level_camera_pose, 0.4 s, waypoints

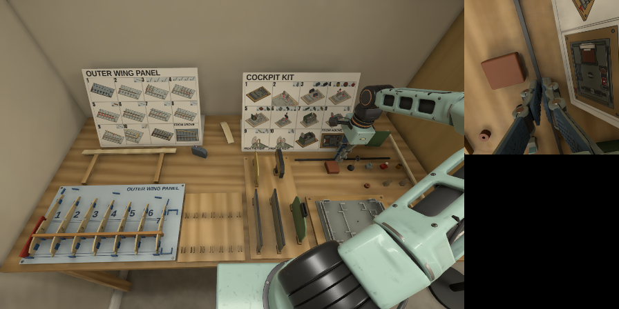R 419 664 517, 0 100 -1, -2 1 100, 5. Base. Head -1 52. Camera 1535, 0 78 62, 100 0 0
R605666379500600499498501600005 B500500500 E500500

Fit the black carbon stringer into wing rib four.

R602631379500600500498500600000
